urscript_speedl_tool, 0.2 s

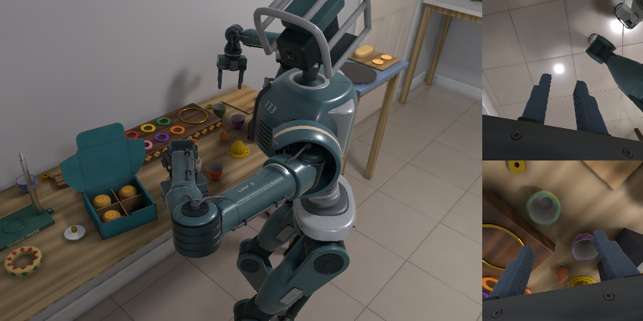R -16 829 1626, -7 99 -10, 98 8 19, 70. L -116 828 862, 0 100 -2, 92 1 39, 28. Base. Camera 980, 2 59 80, 100 -4 0

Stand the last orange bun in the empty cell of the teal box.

speedl(in_tool([0.188, 0.190, 0.018, -0.03, -0.16, 0.42]), a=5) # right
rq_move(92) # right
speedl(in_tool([0.000, 0.000, 0.000, 0.00, 0.00, 0.00]), a=5) # left
rq_move(191) # left
set_base([0.000, 0.000, 0.00])
